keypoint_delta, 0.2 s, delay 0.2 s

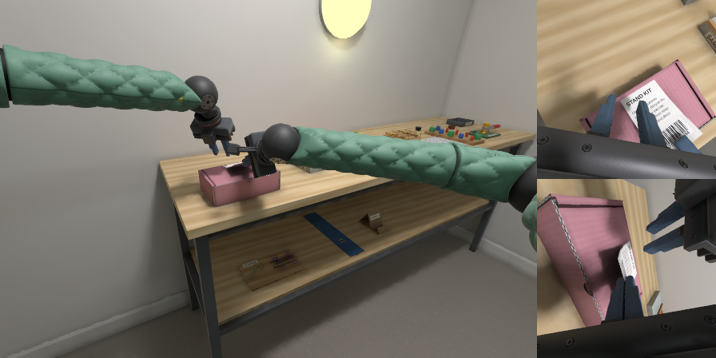R -62 276 708, -43 50 75, -25 -87 44, 0. L -145 263 767, 11 87 48, 97 0 -24, 30. Base. Head -8 24. Camera 386, 0 42 91, 100 0 0

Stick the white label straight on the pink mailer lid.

R503519497501504499498496503 L536529515501500500501500500 B500500500
